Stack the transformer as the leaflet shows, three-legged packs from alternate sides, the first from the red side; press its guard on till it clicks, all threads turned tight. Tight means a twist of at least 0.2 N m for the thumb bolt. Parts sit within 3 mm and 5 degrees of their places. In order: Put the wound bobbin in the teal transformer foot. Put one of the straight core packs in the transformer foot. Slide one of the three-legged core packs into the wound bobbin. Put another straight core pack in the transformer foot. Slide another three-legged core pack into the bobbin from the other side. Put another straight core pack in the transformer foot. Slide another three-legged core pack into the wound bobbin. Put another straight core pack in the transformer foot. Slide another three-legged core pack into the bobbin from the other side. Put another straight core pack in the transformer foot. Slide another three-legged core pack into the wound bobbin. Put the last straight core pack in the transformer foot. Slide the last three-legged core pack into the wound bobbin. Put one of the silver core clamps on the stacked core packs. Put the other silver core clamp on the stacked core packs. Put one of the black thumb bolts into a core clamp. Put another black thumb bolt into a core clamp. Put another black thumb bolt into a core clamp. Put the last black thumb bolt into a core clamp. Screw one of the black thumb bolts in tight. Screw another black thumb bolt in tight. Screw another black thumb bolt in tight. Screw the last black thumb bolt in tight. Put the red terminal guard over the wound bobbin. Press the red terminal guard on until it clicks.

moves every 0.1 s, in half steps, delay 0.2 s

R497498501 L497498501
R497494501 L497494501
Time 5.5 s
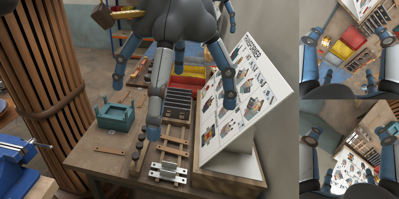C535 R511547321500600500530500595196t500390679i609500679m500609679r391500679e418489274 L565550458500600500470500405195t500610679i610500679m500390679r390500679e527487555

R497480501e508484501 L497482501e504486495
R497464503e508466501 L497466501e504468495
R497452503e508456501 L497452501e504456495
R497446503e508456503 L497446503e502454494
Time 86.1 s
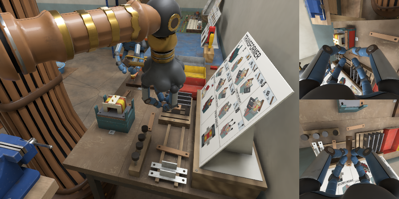C535 R512585370508596527588481543018t500481678i519503679m503518678r481497679e419517294 L476590437483571431443550565035t500528679i528500678m500472679r473500679e464521585

R439424511525498496500e441516475
R419452514525498494500e421536477
R402482519523496493500e405554482
R398510520523496493500e394572493
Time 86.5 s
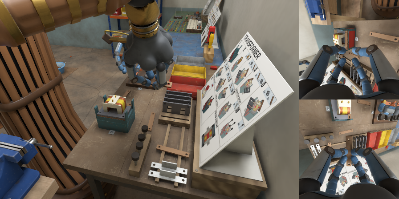C535 R500564372512589544586469539018t500481678i519503679m503518678r481497679e401520285 L476590436483571431443550565035t500528679i528500678m500472679r473500679e464521585

R402530519525496494500e390584506
R418556516525496496500e392592519
R434578513523498495500e397594534
R443590512521498495500e400590544
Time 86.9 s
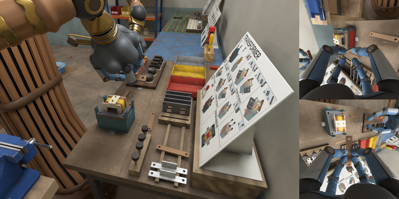C535 R481566376515580557584459536018t500481678i519503679m503518678r481497679e382532284 L475590436483571431443550565035t500528679i528500678m500472679r473500679e464521585

R447590513522498493500e406582550
R449588512519498494500e415570551
R452584509517498495500e428556549
R469566504510498497500
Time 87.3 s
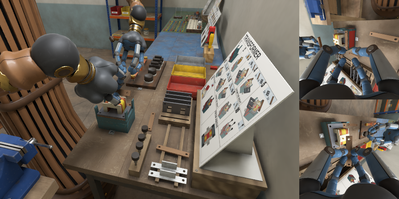C535 R468585379518568571581449529018t500481678i519503679m503518678r481497679e358552294 L476590436483571431443550565035t500528679i528500678m500472679r473500679e464521584

R487542502504498499500
R496520501
hold
hold
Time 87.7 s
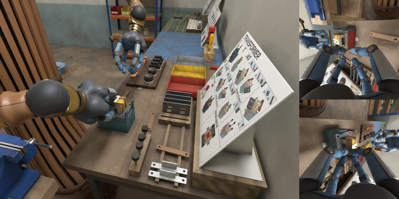C535 R462600381519561577579444525018t500481678i519502679m503518678r481497679e347561302 L476590436483571431443550565035t500528679i528500678m500472679r473500679e464522584

hold
hold
R499514502499498502500
R502530505499496502500
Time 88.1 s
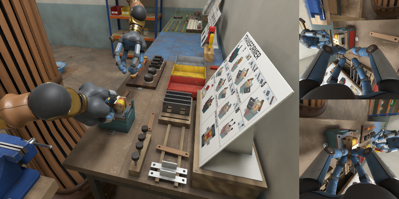C535 R462600380519561577579444525018t500481678i519502679m503518678r481497679e347561302 L476590436483571431443550565035t500528679i528500678m500472679r473500679e464522584

R502536505499496502500
R499538502
R498530499
R496520499r507503496
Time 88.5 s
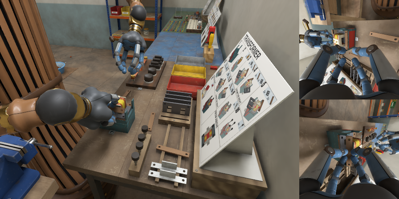C535 R462606381516562577579445527018t500481678i519502679m503518678r481497679e349563303 L476590436483571431443550565035t500528679i528500678m500472679r473500679e464522584

R496510501t500501498i497498497m497497497r504503497
Rt500496500i504497499m497504499r497503499
Rt500492501i508497500m497508500r492503501
Rt500492501i509497501m497509501r492503501
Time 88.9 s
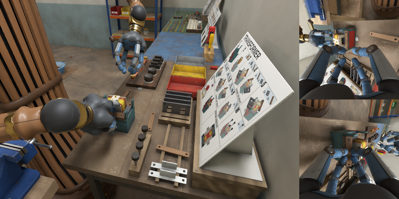C535 R462611381516562577579445527018t500481678i519503678m503519678r481497678e349564304 L476590436483571431443550565035t500528679i528500678m500472679r473500679e464521584

Rt500495501r493502501
Ri503500501m500503501r497501500
Rr499500500
hold
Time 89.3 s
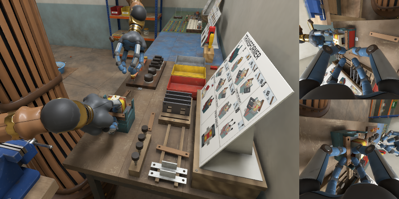C535 R462611381516562577579445527035t500473679i527500679m500527678r473500679e349564304 L476590436483571431443550565035t500528679i528500678m500472679r473500679e464522584

hold
hold
hold
R499498502
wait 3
R495488490503500499500t500506500i494500500m500495500r505500500
R492480480505500498500
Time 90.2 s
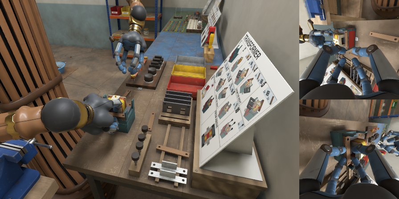C535 R462611381516562577579446527036t500472679i528500679m500528679r472500679e349564304 L476590436483571431443550565035t500528679i528500678m500472679r473500679e464522584

R491490482515502494500t500506500i494500500m500495500r505500500
R493504491523504493500t500502499i497500499m500497499r502500499
R495508496521504495500t500506497i492500496m500492496r508500497
R496506499515502494500t500502499i497500499m500498499r502500499
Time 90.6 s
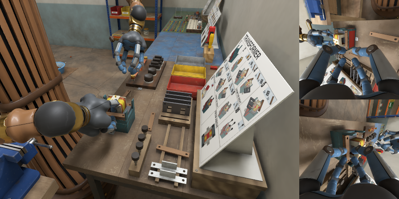C535 R461608378518557580578442524026t500478679i523500679m500523679r477500679e345565305 L476590436483571431443550565035t500528679i528500678m500472679r473500679e464522584

R500504506t500505498i493500497m500494497r506500497
R502504513t500507497i490500495m500490495r510500495
R501504515t500497502i503500502m500502502r498500502
R500502513
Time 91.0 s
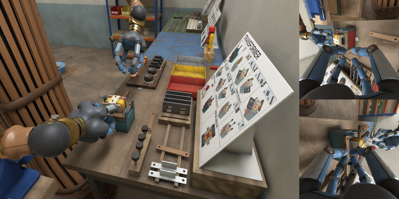C535 R461610379521547586576437515015t500483677i516500677m500517676r482500676e342570311 L476590436483571431443550565035t500528679i528500678m500472679r473500679e464522584

Rt500494503
Rt500497501
hold
hold
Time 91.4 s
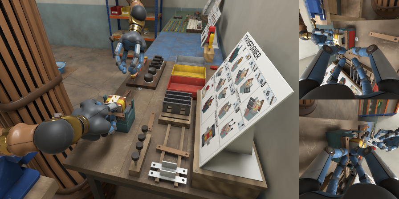C535 R462610381521547586576437515020t500480679i519500679m500519678r480500678e343570312 L476590436483571431443550565035t500528679i528500678m500472679r473500679e464522584

hold
R493486478 L509500499503494503500t500495500i496500500m500505500r505500500
R488468456497500501500t500501500e491474476 L522504499508486507500
R483452435489500502500e490452456 L531506496513480511500t500495500i496500500m500505500r505500500
R478440424479500505500e491436442 L538506494516476516500t500496500i496500500m500505500r504500500
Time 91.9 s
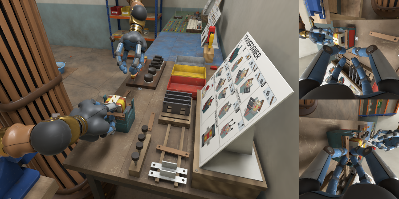C535 R460607376521548585577438516022t500479679i520500679m500520679r480500679e341567309 L478591436485572433438546564029t500524679i525500679m500475679r476500679e465521583

R478434424472500507500e495426435 L544506494517474517500t500499500i499500500m500501500r501500500
R479436431470500508500e501420435 L544506494518472515500t500496498i495500498m500506497r507500497
R484452448477500507500 L546508497516470514500t500499500i498500500m500501500r501500500
R490470467484498503500 L543508498516472514500t500498499i497500498m500504498r504500498
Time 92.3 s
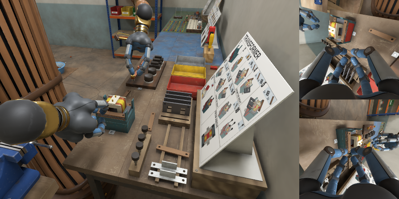C535 R457596361519563576579445526021t500480679i520500679m500520679r480500679e339556299 L487592435487578439424532556022t500521679i523500679m500479679r479500679e471520579

R494484487493498502500 L544506496516472514500t500495498i492500496m500509496r508500496
L544506496517470512500t500501501i500500501m500499501r499500501
R499500502500500500500 L544508496517470512500
L546508497515470512500e534488463
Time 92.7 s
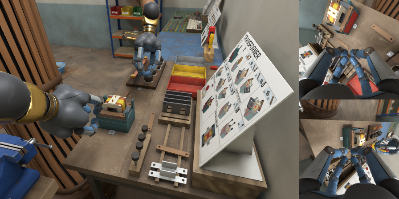C535 R455590354517571569581450531021t500480679i520500679m500520679r480500679e339546292 L497595435490584446410516541011t500517677i517500676m500486676r485500676e478519573

L546506495515470512500
R497498501 L544508496515470512500
L544508496516470510500
L544506496516470510500
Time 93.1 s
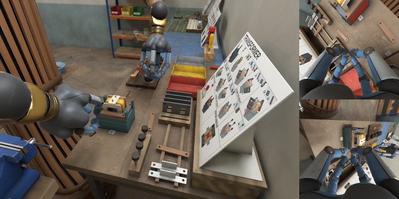C535 R455590354517571569581450531021t500480679i520500679m500520679r480500679e339545292 L509597434493590456401501517020t500520679i520500679m500480679r481500679e486517564

L544508496516468510500
L544508496516468508500e532486458
L544506494514468507500e532482456
L546506495514468507500
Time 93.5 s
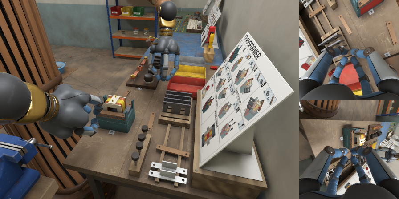C535 R455590354517571569581450531021t500480679i520500679m500520679r480500679e339545292 L518599433495593464400493495020t500520679i520500679m500480679r481500679e491516558

L546508497514468507500
L544508496514468507500
L544508496515470505500
L539506497513472505500
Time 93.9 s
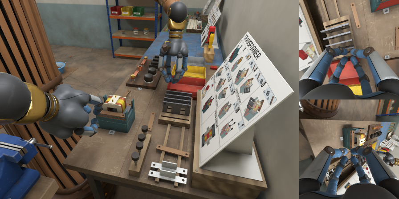C535 R455590354517571569581450531021t500480679i520500679m500520679r480500679e339546292 L529601432496597474405488470020t500520679i520500679m500480679r481500679e497513549

L530504498509478503500e518490462
L519502500508486503500
L508500503
hold
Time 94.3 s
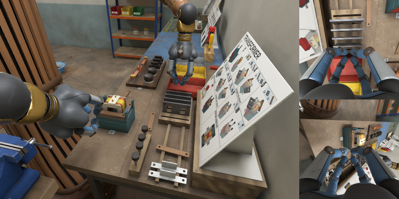C535 R455590354517571569581450531021t500480679i520500679m500520679r480500679e339546292 L537603432496598482413487452020t500520679i520500679m500480679r481500679e501512540

hold
hold
hold
hold
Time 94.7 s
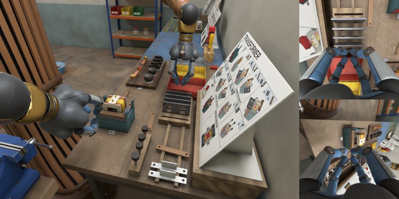C535 R455590354517571569581450531021t500480679i520500679m500520679r480500679e339545292 L538603432496598483414488450020t500520679i520500679m500480679r481500679e502511538

hold
L499500502
hold
L499498504
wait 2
L495506490500498500500
L491516476
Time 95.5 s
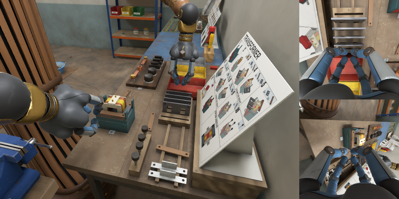C535 R455590354517571569581450531021t500480679i520500679m500520679r480500679e339545292 L538603432496598483414488450020t500520679i520500679m500480679r481500679e502511539

L490526473
L493532478
L496536488
L497534497e500516487
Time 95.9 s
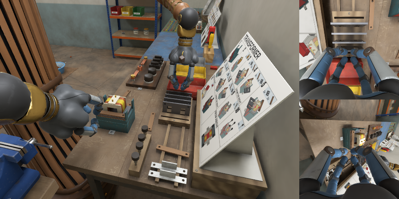C535 R455590354517571569581450531021t500480679i520500679m500520679r480500679e339545292 L536609426496598483415488450020t500520679i520500679m500480679r481500679e503515533

L497528501
L497520503
L497510503
L499502502
